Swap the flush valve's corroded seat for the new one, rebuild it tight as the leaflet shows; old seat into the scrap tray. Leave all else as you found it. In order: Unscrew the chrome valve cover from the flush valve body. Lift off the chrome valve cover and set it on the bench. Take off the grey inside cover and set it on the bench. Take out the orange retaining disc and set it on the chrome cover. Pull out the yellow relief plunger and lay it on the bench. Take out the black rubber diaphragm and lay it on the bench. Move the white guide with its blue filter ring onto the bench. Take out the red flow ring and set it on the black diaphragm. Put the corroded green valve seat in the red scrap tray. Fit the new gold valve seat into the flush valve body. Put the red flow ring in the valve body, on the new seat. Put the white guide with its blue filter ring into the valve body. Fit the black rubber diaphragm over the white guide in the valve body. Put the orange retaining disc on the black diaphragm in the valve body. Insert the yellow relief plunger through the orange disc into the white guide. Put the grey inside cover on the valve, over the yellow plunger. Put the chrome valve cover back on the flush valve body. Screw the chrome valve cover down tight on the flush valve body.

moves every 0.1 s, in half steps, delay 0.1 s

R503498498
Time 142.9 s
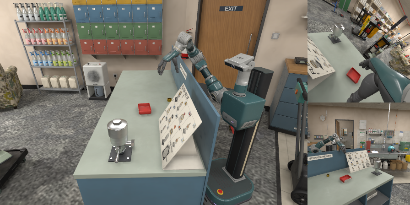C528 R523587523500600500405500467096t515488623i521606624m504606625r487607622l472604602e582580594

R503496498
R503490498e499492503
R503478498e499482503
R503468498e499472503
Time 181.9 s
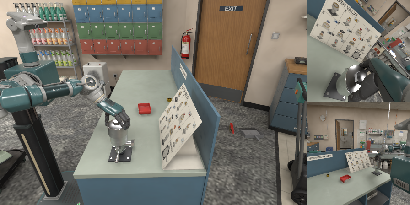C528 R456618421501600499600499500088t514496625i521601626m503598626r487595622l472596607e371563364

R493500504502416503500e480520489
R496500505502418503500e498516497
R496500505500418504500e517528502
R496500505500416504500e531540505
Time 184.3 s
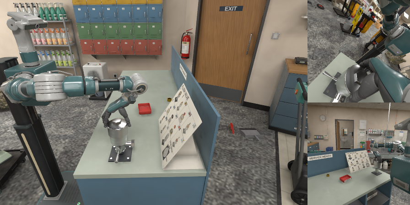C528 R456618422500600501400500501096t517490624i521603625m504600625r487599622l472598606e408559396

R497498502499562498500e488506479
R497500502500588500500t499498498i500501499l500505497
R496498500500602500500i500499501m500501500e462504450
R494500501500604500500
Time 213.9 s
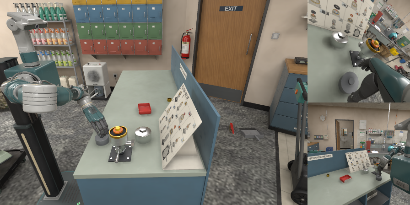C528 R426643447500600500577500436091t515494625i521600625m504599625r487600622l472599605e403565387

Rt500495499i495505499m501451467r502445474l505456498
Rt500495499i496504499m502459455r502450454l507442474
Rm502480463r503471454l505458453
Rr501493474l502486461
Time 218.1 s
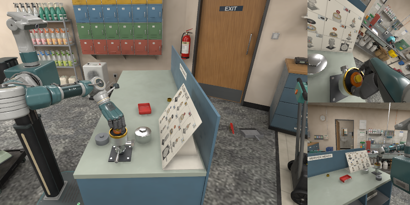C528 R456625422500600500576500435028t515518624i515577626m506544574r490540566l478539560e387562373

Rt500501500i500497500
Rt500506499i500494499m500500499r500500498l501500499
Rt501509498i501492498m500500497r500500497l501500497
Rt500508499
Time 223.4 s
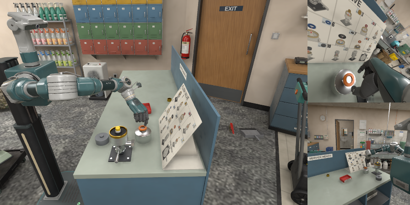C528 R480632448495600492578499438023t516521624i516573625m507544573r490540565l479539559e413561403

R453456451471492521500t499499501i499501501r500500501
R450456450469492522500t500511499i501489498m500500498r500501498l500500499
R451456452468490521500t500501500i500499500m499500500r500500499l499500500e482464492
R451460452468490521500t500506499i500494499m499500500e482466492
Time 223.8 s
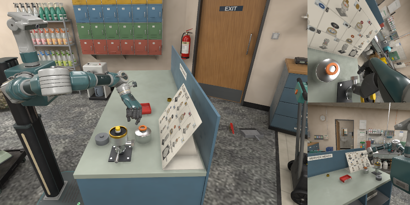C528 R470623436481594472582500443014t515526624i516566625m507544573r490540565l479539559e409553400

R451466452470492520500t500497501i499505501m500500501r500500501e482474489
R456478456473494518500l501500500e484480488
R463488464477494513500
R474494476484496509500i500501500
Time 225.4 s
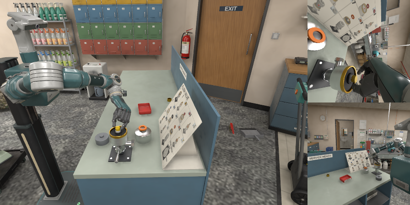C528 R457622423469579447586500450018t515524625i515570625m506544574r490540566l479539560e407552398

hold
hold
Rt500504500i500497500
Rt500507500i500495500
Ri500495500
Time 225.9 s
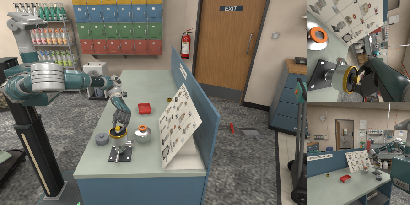C528 R457623423469579447586500450016t515526625i515569625m506544574r490540566l479539560e407552398

Rt500506500i500495500
Rt500505500i500495500
Rt500501500i500499500
Rt500505498i500495498m500500499r500500499
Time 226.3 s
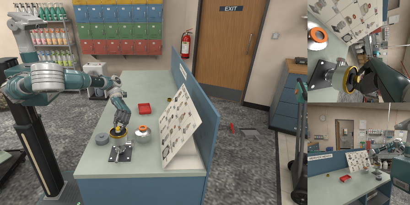C528 R457623423469579447586500450008t515531625i515565626m506544574r490540566l479539560e407552398

Rt501509497i502491497m500500497r500500497l500500498
Rt501511496i502490497
Rt501511497m500500497r500500497l501500497
Rm500500497r500500497
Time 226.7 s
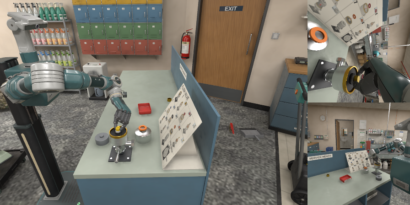C528 R457623423469579447586500450007t515532624i516564625m506544571r490540563l479539558e407552398

Rm500500497r500500497l501501497
Rm500500497r500500497
R497498502
R497488502m500500497r500501497l500500498
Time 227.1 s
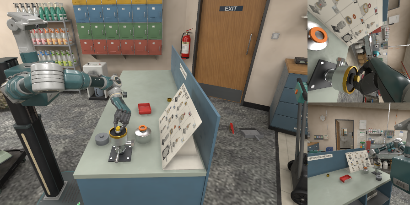C528 R457623423469579447586500450007t515532624i516564625m507544567r490540560l479540554e407552398

R498476501
R498464501m500500497l500500498
R497458502
R497456502m500501498r499501499l500501499e489478502
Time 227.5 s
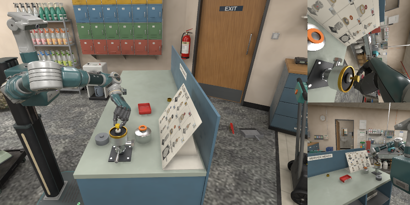C528 R457616423469579447586500450007t515532624i516564625m507544564r491541557l479540552e405549397

R499454503
R501452509502502499500
R500456516505504497500r500501499l500501499
R504470530511508491500
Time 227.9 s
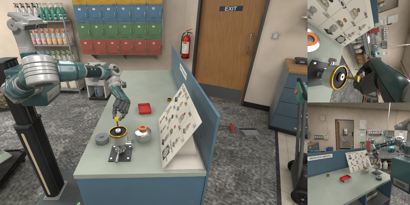C528 R457607425469580449586500449007t515532624i516564625m507545563r490542557l478541551e403545398

R508488542518512487500
R511504551523514484500
R511514556527516482500e513510511
R509526555527518480500e514514508
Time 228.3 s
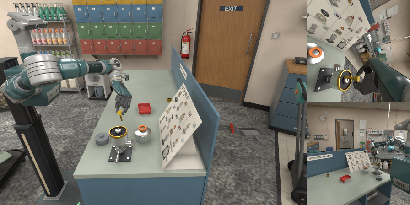C528 R460607435474590466580500440007t515532624i516564625m507545563r490542556l478542551e405546400

R508534553528518477500e514520504
R506542550528518477500e513526502
R506544547525518476500
R506546547525518476500
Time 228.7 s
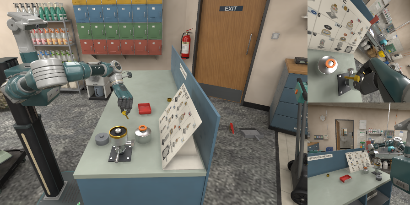C528 R463616446488598487571500429007t515532624i516564625m507545563r490542556l478542551e408551402

R505546548524516474500
R505548548524516474500
R504548551523518473500
R506548550522518474500
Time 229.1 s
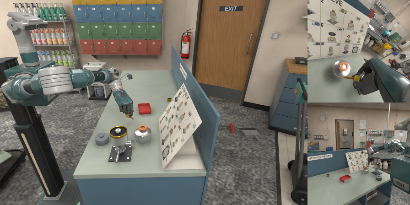C528 R465627457506600505561500420007t515532624i516564625m507545563r490542556l478542551e412558403

R505548548521518472500e520530523
R503548549520518470500t502510497r500501500
R504548551520518470500
R504548551520516470500
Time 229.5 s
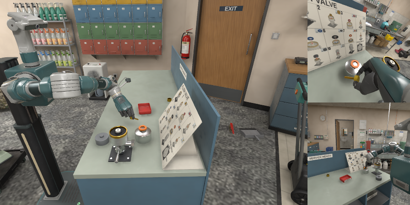C528 R468638468529594516549500413007t516532624i516564625m507545563r490543556l478542551e417565409

R506548550517518469500e524562537
R504548551516518468500e522584538
R505548553516518468500
R505542545514516471500
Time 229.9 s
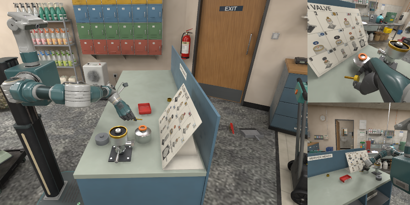C528 R471648479552583521537500407007t516532624i516564625m507545563r490543556l478542551e421581418

R504532539509512476500
R502524524506510483500
R502514515505506488500
R500506507
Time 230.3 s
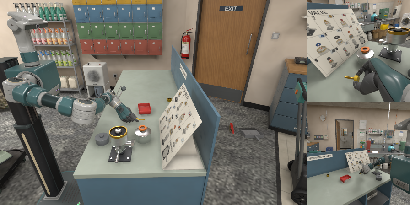C528 R472654484564574520530500405007t516532624i516564625m507545563r490543556l478542551e420601422

hold
hold
hold
R497506502
R497512502497500499500
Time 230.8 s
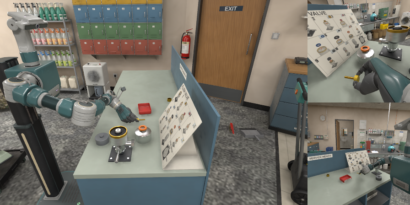C528 R472654484564574521530500405007t516532624i516564625m507545563r490543556l478542551e420602422

R498518504e496520505
R498520504496500500500e494526506
R498518501e493526504
R498514501t501507498i500493498e492526502
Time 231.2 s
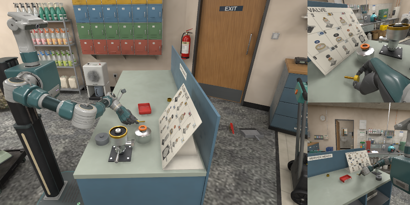C528 R472659485564575519530498405007t516532624i516564625m507545563r490543556l478542551e419607423

Rt500502499i500498499e493520500
Rt500499500i500501500
Rt500499500i501501500
Rt500498500i500502500
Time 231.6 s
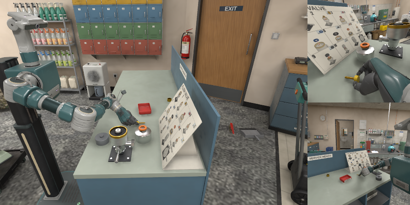C528 R472659484564574518530497405010t516530624i516565625m507545563r490543556l478542551e418609423

Rt500498500i500502500
Rt500493500i500506500m500500502r500499501l500499501
Rt500493500i500505500m500499505r500500503
Rm500500506r500498506l501498505
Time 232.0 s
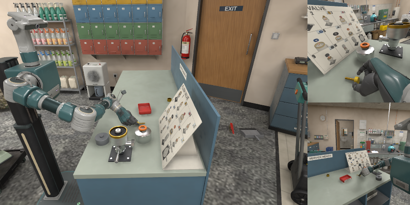C528 R472659484564574519530498405018t515525624i516570625m507545565r490543557l478541551e418609423

R497498502i499501500m500500506r500499503l501499504e496508498
R491492501m500500505r500497504e494512494
R485484497m500499504r500498504l501499503e492514491
R476474495m500499503e492512486
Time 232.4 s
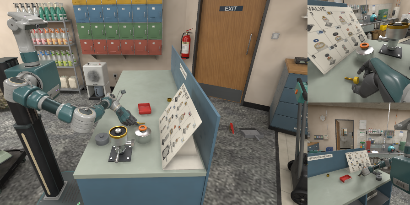C528 R470658484564575519531498405020t515522624i515571625m507544572r490540563l479539556e417611422

R474472494l500499502
R478476494r500501501l500500502
R486484496r500501501
hold
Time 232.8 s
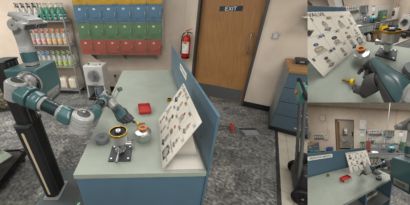C528 R466653483564575519531498405020t515522624i515571625m507543574r490540565l479539559e416611419

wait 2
Rt500497501i500503501
Rt499488502i499514502
Rt500477501i500523501
Rt500474499i500525499
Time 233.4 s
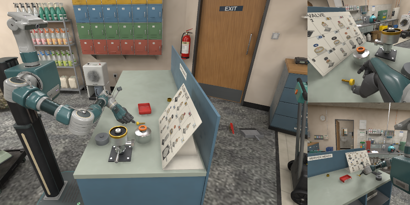C528 R466653483564575519531498405032t515515626i514581627m507543574r490540566l479539559e416611419

Rt500477497i501520497
hold
hold
hold
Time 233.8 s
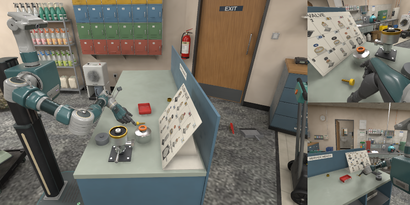C528 R466653483564575519531498405070t515489623i515604624m507543574r490540566l479539559e416611419

hold
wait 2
R497492495497498502500t500507502i500497501
R495486487496496505500t500513501i500492501
R496474472496492509500t500515500i500488501
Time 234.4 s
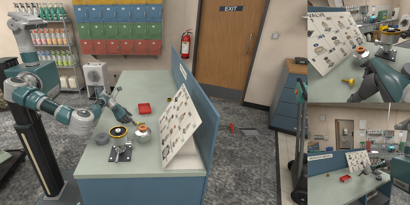C528 R466652482563576518532497405066t515491624i515602625m507543574r490540566l479539559e416610417

R495462459495488515500t500511497i500489497
R493450444493484520500t500509492i500490491e489450433
R491442432489480525500t501511485i500489484e482438420
R491434424485478527500t501510486i501489486
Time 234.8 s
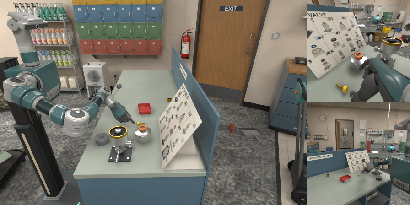C528 R464644472551583521541498409041t515508619i515585620m507543574r490540566l479539559e413600403

R490432423485478527500t500505494i500496496
R489432421483478526500t500508495i501494495m500500499r500500499l500500499
R491436420483478526500t500500498i500500498m499500500r500500501l500500501
R492448417482478524500t500499500i500501499r500500501e453452439
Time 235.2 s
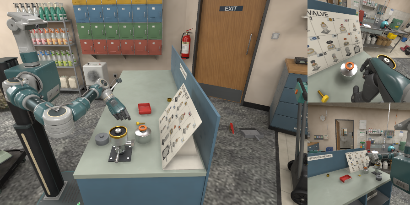C528 R461630454530594518556498417025t516519608i516575608m507543574r490540565l479539559e405589387

R490462414480476525500t500499499i500501500m500500501l500500501e448454438
R489476412479478524500t500501499
R487488413480480521500
R489494425482482517500
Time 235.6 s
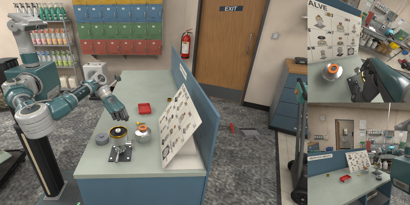C528 R458623435510599509569500428027t516518606i516576608m506543574r490540566l479539560e394582376

R491500440486486512500
R494500462491490508500
R494498478494494506500
R498498492497498502500
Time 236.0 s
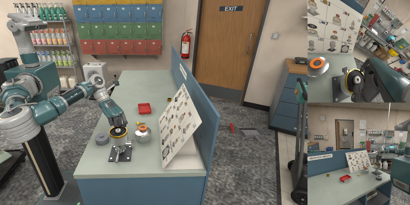C528 R456622422501600501576500435026t516518606i516576607m506543574r490540566l479539560e388581371

hold
hold
hold
R497508502
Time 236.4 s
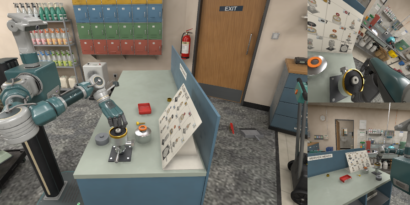C528 R457622422500600500576500435026t516518606i516576607m506543574r490540566l479539560e388581371

R497518502
R496526500
R496530500
R497528502
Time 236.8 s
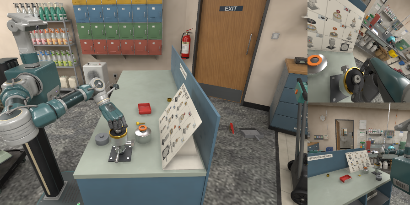C528 R456628421500600500576500435026t516518606i516576607m506543574r490540566l479539560e387583371

R497522502
hold
hold
hold
Rt501504500i501495500
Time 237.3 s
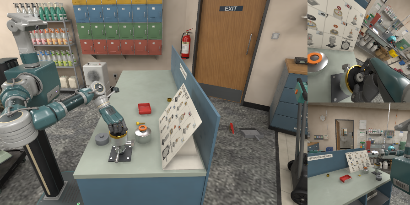C528 R456630421500600500576500435026t516518606i516576607m506543574r490540566l479539560e387584371

hold
Ri501495500
Rt500503500i500495500
Ri500495500
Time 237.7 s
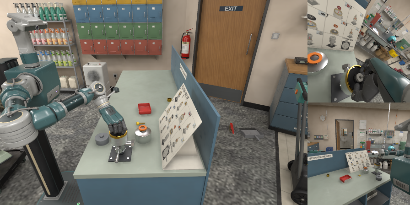C528 R456630421500600500576500435020t517522606i517570608m506543574r490540566l479539560e387584371

Rt500500501i500501500
R498502504t500499500i500498499m500500499r500500499l500500499
Rt500502499i501496498m500500497r500500497l501500497
hold
Ri500495499m500500497r500500497l501501497
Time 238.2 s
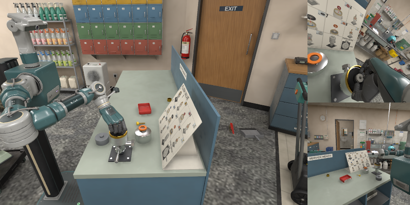C528 R456630421500600500576500435018t517523606i517568607m506543572r490540564l479539558e387584371

Ri500495499m500500497r500500497l501500497
Rt500502499m500500497
Rm500500497r500500497l500500498
R497498502
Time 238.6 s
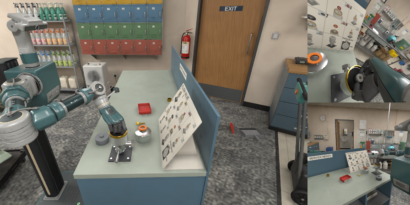C528 R456630421500600500576500435018t516523606i517569607m506543568r491540561l480539555e387584371

R497492502m500500497r499501498l500501499
R497486502
R498480504
R498478504t500502499m500501499r500501498l500501499
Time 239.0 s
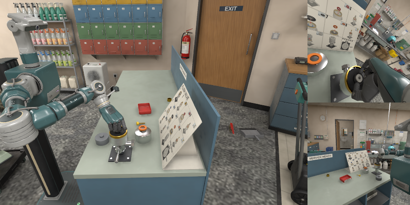C528 R456628421500600500576500435018t517523606i517568608m506543565r490541559l479540553e387584371

R498476501
R499468505
R496458514
R496456533
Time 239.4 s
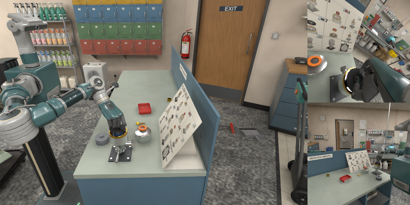C528 R456621422500600500576500435018t517523607i517568608m506544565r490542558l479541552e388582372

R492466558e539482531
R490478579e549480541
R488494592e555476551
R489516589e551470552
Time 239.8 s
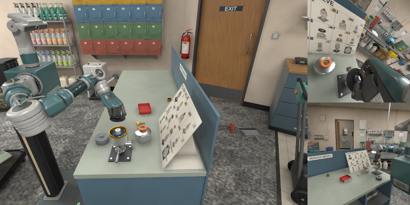C528 R455617438500600500576500435018t517523607i517568608m506544565r490542558l479541552e399577380

R491544577e541480543
R492572558503500501500e531512533
R492590539e522538522
R494600526e516550516
